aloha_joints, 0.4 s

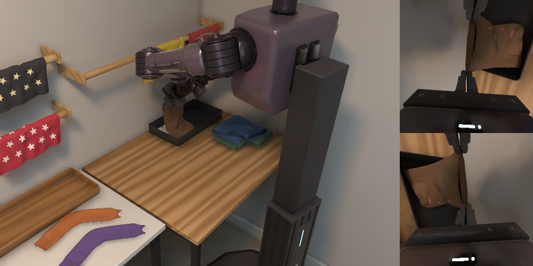R joints 28 22 -39 74 -25 -39 -38, 655 -97 987, 61 25 -75, 74 16 66, 2. L joints 71 13 -107 71 -37 -46 55, 628 26 987, 66 4 -75, -74 -16 -66, 3. Torso joints 943. Base. Camera -633 892 1822, 64 -55 -54, -64 -77 3
[1.231, 0.225, -1.867, 1.235, -0.642, -0.802, 0.957, 0.03, 0.495, 0.375, -0.674, 1.294, -0.442, -0.672, -0.662, 0.02, 0.943, 0.000, 0.000, 0.000]

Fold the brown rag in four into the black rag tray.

[1.179, 0.124, -1.876, 0.933, -0.556, -0.610, 0.839, 0.00, 0.650, 0.229, -0.713, 0.929, -0.420, -0.573, -0.736, 0.00, 0.943, 0.000, 0.000, 0.000]
